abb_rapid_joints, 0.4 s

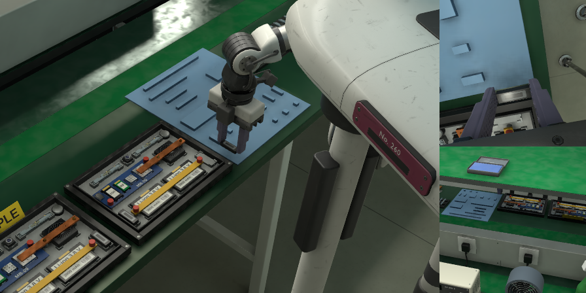R joints 56 102 -102 139 -91 73 -33, 551 63 41, 0 1 -100, -91 -41 0, 41. Torso joints 577. Base. Camera -419 656 1040, 64 -38 -67, -44 -89 7
MoveAbsJ [55.9,101.9,-102.3,138.7,-91.0,72.6,-32.8], vmax, fine, tool0;
g_MoveTo 40.7;
Set_torso [576.9];
Set_base [0.0,0.0,0.0];

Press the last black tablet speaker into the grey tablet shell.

MoveAbsJ [55.5,99.9,-106.3,138.1,-95.4,71.5,-32.4], vmax, fine, tool0;
g_MoveTo 31.2;
Set_base [-0.1,0.0,0.0];
